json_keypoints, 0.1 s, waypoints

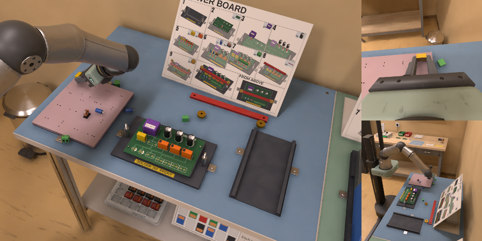R 616 -31 28, -2 79 -62, 100 2 0, 25. Base. Camera -4 -616 760, 61 22 -76, 40 -91 6
{"arm": {"points": [617.8, -125.4, 101.7, 593.3, -31.4, 27.8, 638.3, -30.6, 27.6]}, "base": [0.0, 0.0, 0.000]}

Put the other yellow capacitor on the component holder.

{"arm": {"points": [618.5, -127.1, 102.3, 606.3, -33.5, 27.6, 626.3, -33.0, 27.5]}, "base": [0.1, 0.5, 0.000]}
